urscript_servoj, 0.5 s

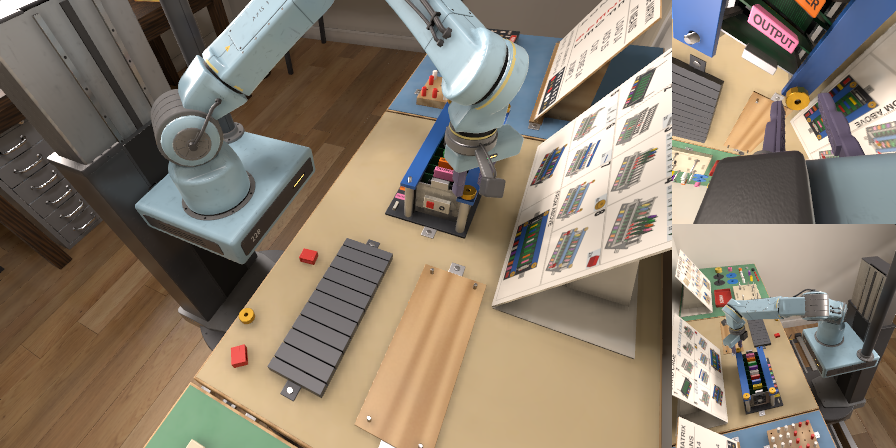R joints -52 55 -74 100 31 84 163, 566 75 122, 1 -1 -100, 70 71 0, 34. Torso joints 460. Base. Camera 632 -383 567, -37 53 -76, 88 46 -11
servoj([-0.9082, 0.9519, -1.2952, 1.7517, 0.5486, 1.4578, 2.8519])
rq_move(133)
set_torso([0.460])
set_base([0.000, 0.000, 0.0000])

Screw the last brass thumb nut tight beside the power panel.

servoj([-0.8760, 0.7653, -1.2497, 1.9161, 0.4652, 1.2797, 2.3304])
set_base([0.000, 0.000, -0.0005])
